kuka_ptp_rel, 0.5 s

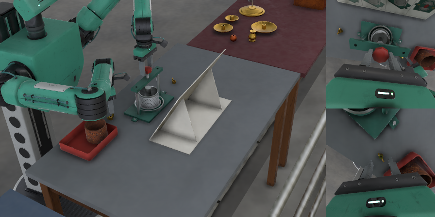R joints 96 5 -100 125 -90 79 -107, 311 65 64, 0 -1 -100, 72 -70 1, 46. L joints -36 138 45 127 -60 67 56, 430 213 199, 0 -1 -100, -13 -99 1, 47. Torso joints 521. Camera 1230 -1259 1212, -36 72 -59, 91 41 -5

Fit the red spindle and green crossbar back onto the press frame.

L: PTP_REL {A1 -0.25, A2 0.03, A3 -0.27, A4 0.11, A5 -0.39, A6 -0.38, A7 0.09}
L: GRIP(37.2)
